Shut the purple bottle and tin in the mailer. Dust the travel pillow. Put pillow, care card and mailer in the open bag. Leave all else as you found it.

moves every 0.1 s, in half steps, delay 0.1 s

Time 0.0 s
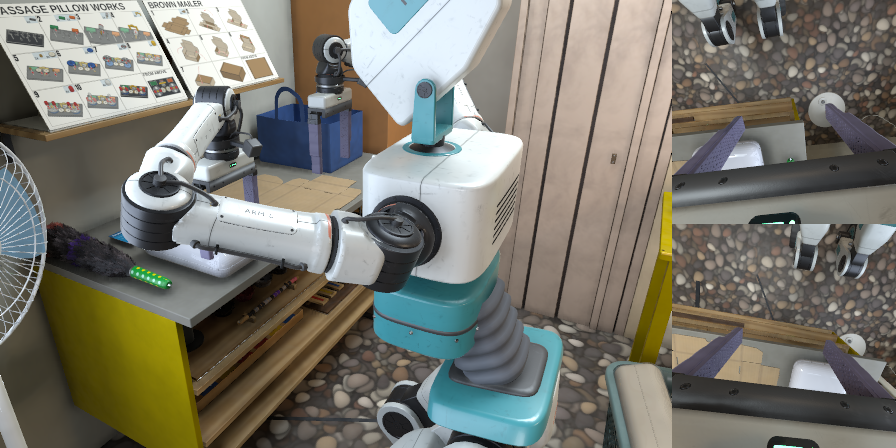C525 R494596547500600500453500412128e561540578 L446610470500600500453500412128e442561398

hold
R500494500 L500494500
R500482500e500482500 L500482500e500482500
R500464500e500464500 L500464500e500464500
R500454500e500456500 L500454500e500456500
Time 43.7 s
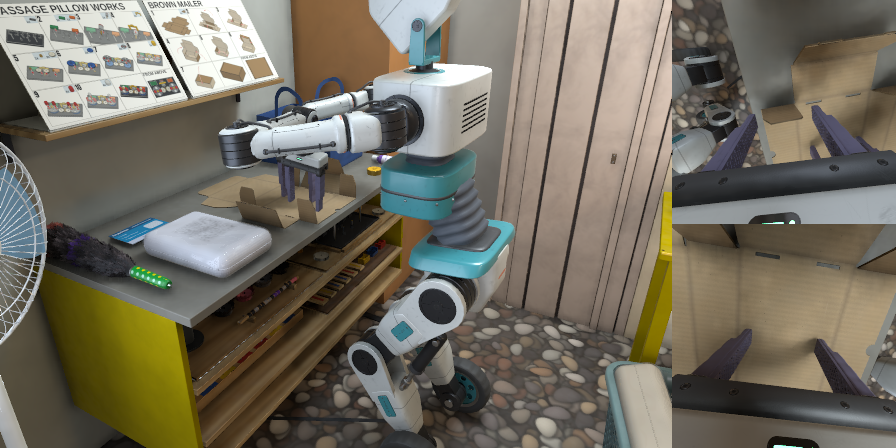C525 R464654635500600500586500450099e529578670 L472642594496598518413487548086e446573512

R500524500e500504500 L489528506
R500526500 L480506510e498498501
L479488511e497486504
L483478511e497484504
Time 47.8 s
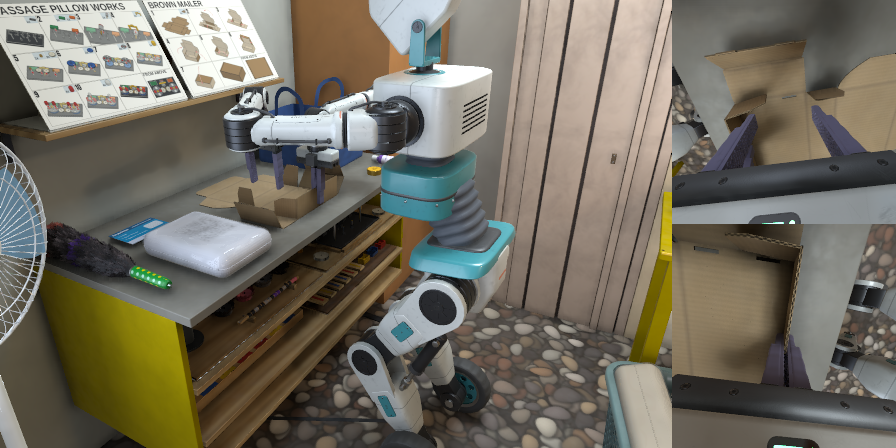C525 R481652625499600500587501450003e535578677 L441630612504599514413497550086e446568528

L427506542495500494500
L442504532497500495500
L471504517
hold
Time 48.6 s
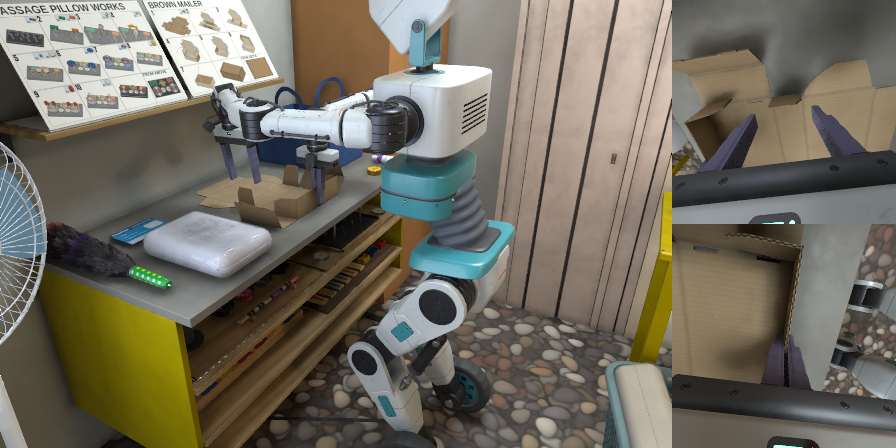C525 R481652625499600500587501450003e535578677 L424631622510599510414504550086e451568547

L496546497499500498500
L495554496498500496500
L496550497498500496500
R500508500 L496550497e505518509
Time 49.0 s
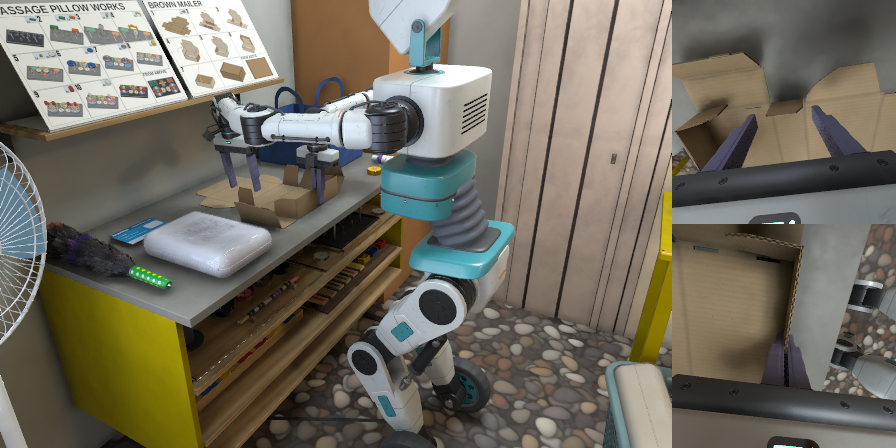C525 R481652625499600500587501450003e535578677 L424639621512599510414505550086e452572548

R500514500 L498548496499502498500
L505526493497502495500
L515504490496500493500
L516484492496500493500
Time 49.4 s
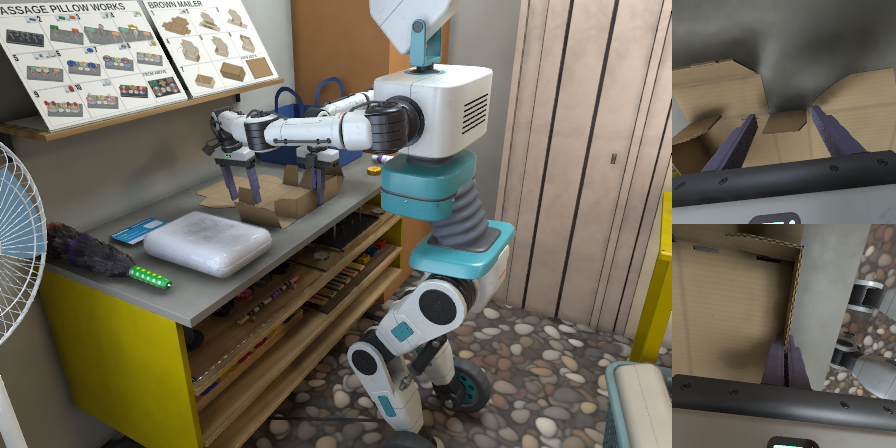C525 R481652625499600500587501450003e535578676 L424648620514599508414508551086e453576550

L513474491496502493500
L521468489495502496500
L530464484
L539468480
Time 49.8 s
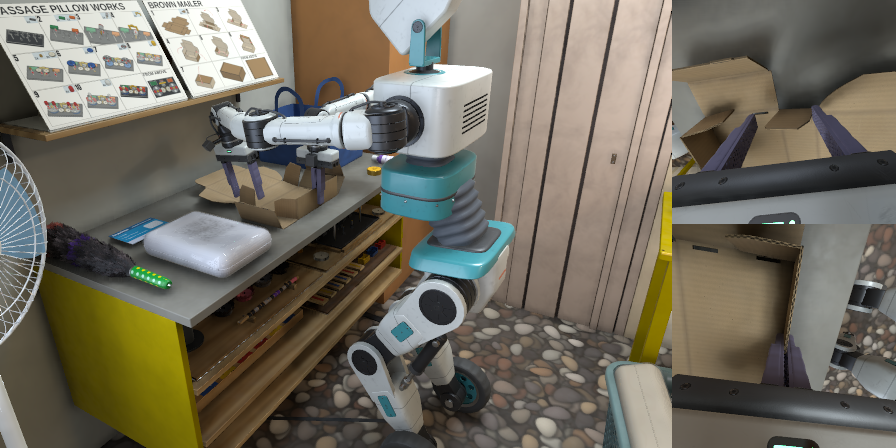C525 R481652625500600500587500451003e535578676 L427643618518598506415513551087e452574549

L543478475
L547488473e488494459
L551496471e490498460
L551506471497500495500e492502459
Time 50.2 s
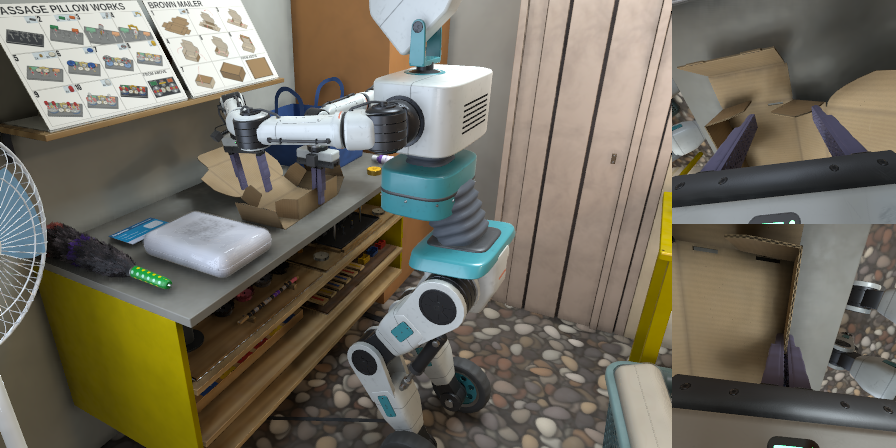C525 R481652624500600500587500452003e535578677 L435636614516598507415511551087e448571538

L547516473498500496500
L543524475498500496500
L540530477498500496500
L523534484498500501500
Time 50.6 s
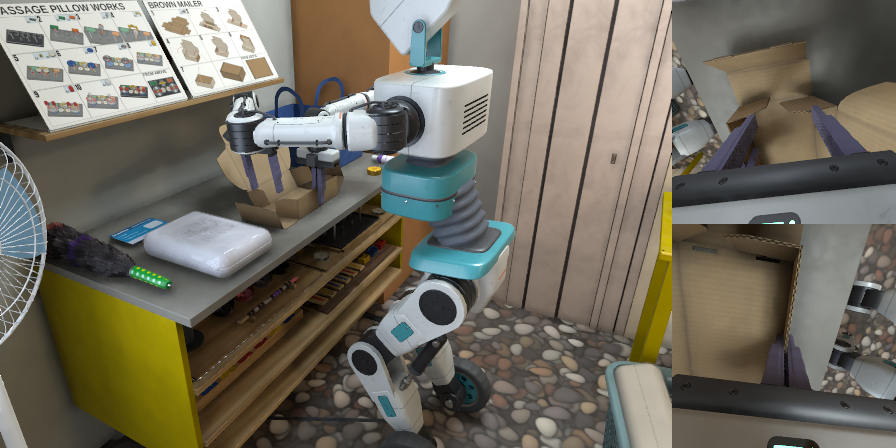C525 R481652624500600500587500452003e535578676 L444635609514599508414508551086e447571529

L509534491500498504500
R496508502 L503536496503498505500
R496504502 L501538497503498505500
R496502502 L499536498
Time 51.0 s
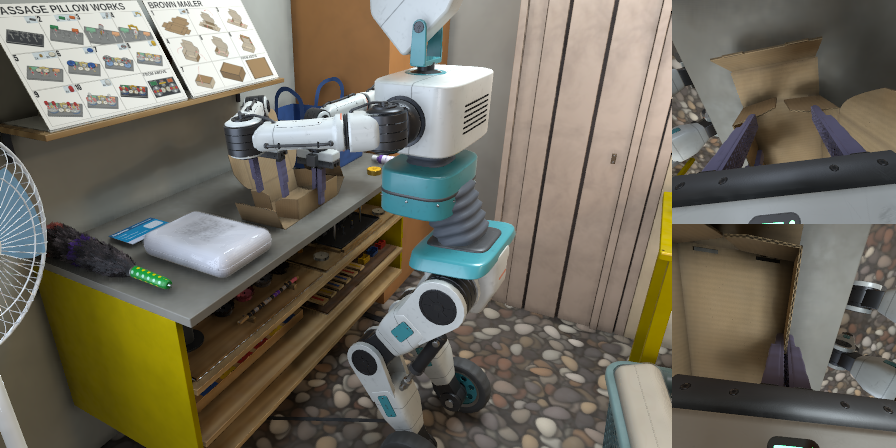C525 R481652624499600500587500452003e535578676 L447637607507599513414500550085e446572524

hold
hold
L501534493495500494496
L504534491495500494490
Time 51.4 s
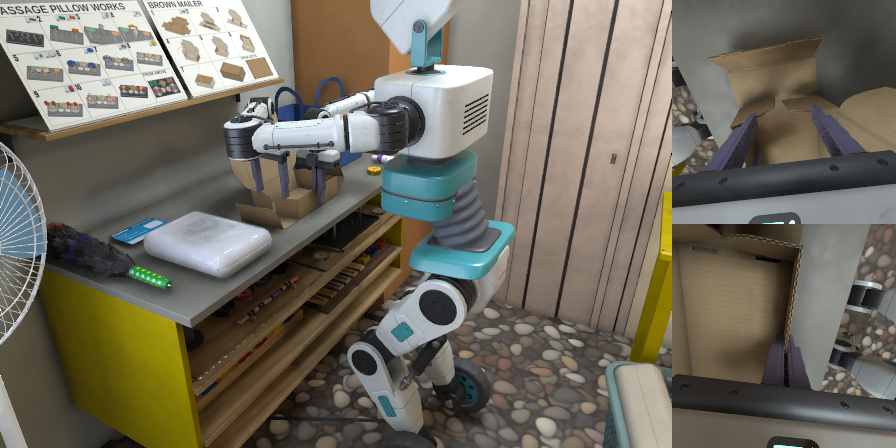C525 R481652624499600500587500451003e535578676 L447637607504599515413496550085e446572523

L505532488494498492500
L505532488494498492485
L505524488
L505522488495498496500
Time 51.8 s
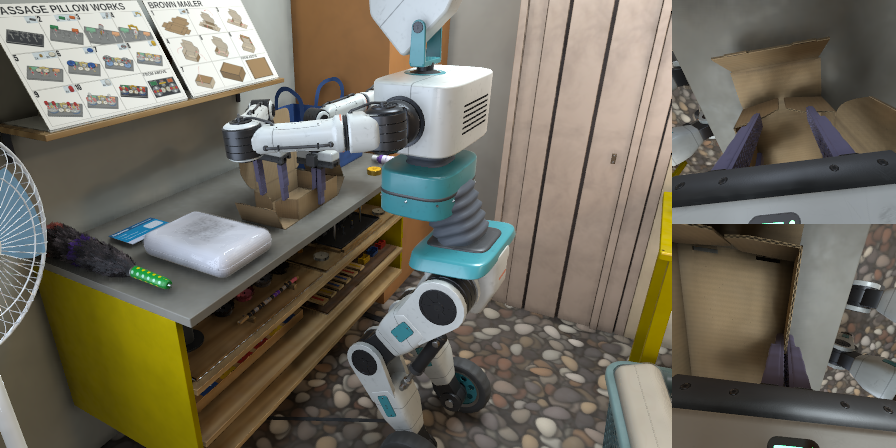C525 R481652624501600499587499451003e535578676 L448639606505599514413498549070e446573522

hold
hold
hold
R497502504501504502523
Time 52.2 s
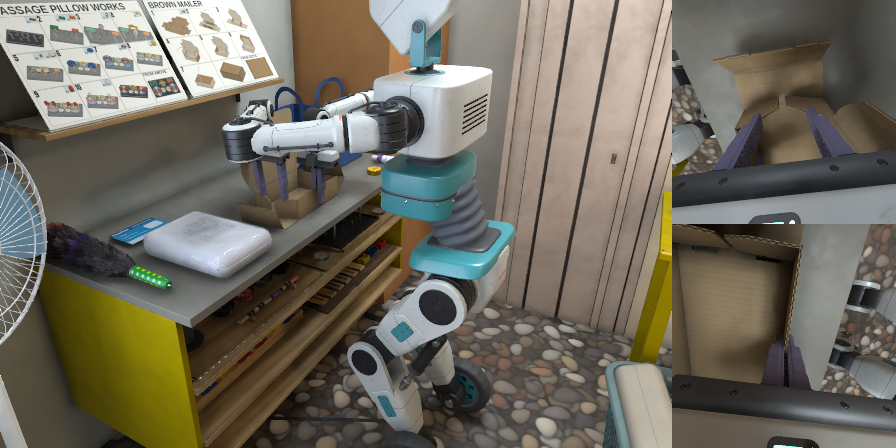C525 R481652624500600499587499451003e535578676 L448639606506599513412499548070e446573521

hold
hold
hold
R498502501
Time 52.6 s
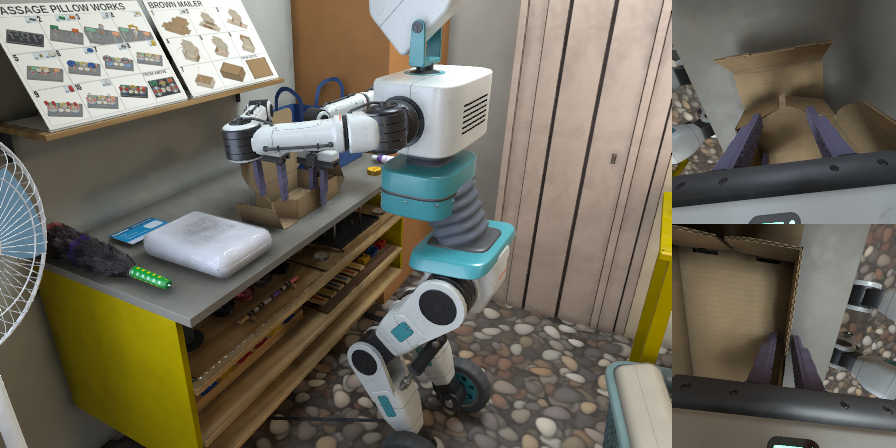C525 R481652625500600500587500450026e535578677 L448639605506599513412499548070e446573521

R500502500500500500500
R500494500500502500500
R499454498500512500500
R498412501499524498500e498454505
R504400507497530499500e506446512
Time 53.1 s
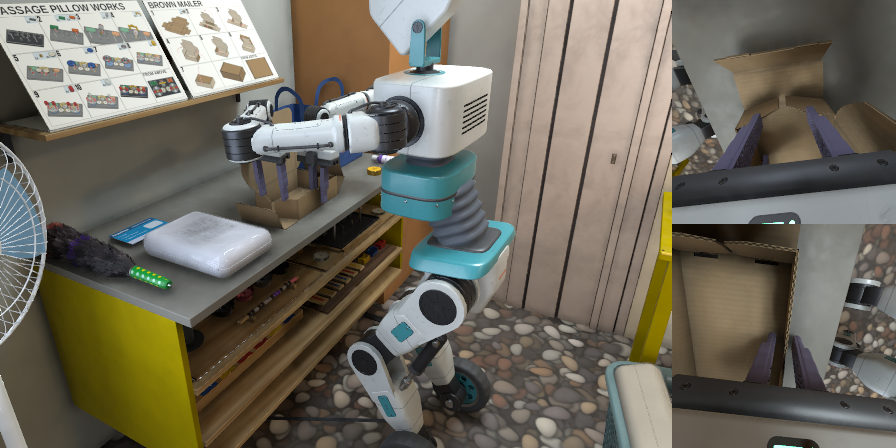C525 R481648625500600500584500446026e535577677 L448639605506599513412499548070e446573521

R513414516495532498505
R530448532488532499500
R544478549482532500510
R550494557479530499500
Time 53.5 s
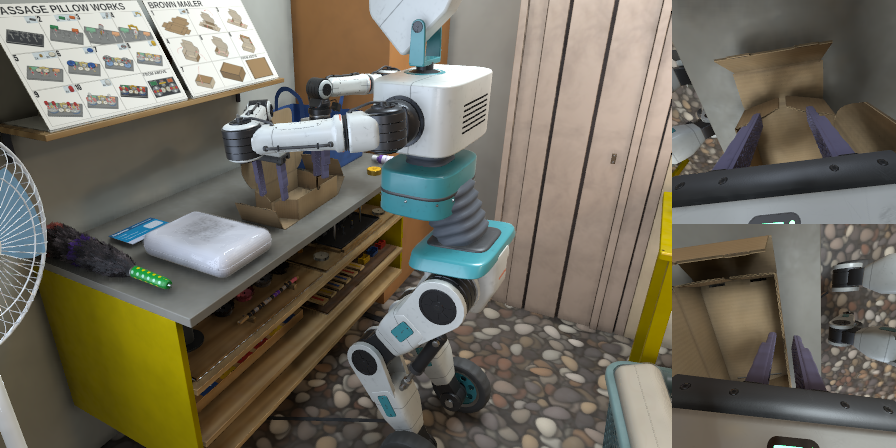C525 R484630628499600495569497428026e540568682 L448639605507599513412499548070e446573521

R550496557479530499512
R549496556479532499500
R550496557479530499504
R547498557479530499500
